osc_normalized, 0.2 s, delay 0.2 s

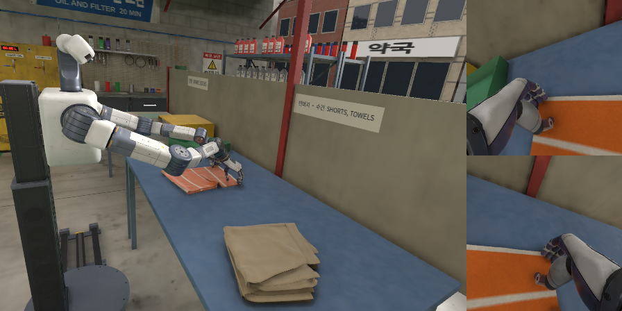R 756 -113 25, 7 14 -99, 88 -47 0, 40, tips 15 19 124, 21 74 125, 4 74 125, -12 75 122, -28 77 109. L 770 117 25, 7 -14 -99, -90 -44 0, 40, tips 15 -20 124, 21 -74 125, 4 -74 125, -13 -75 122, -28 -77 109. Base. Camera 39 -1234 580, 51 81 -30, 86 -51 8

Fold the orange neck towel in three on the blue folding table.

[0.003, 0.007, -0.016, 0.000, 0.000, 0.000, 0.16, 0.000, 0.000, 0.000, 0.000, 0.000, 0.000, 0.000, 0.000, 0.000, 0.000, 0.000, 0.000, 0.000, 0.000, 0.000, 0.001, -0.002, -0.016, 0.000, 0.000, 0.000, 0.18, 0.000, 0.000, 0.000, 0.000, 0.000, 0.000, 0.000, 0.000, 0.000, 0.000, 0.000, 0.000, 0.000, 0.000, 0.000, 0.000, 0.000, 0.000]
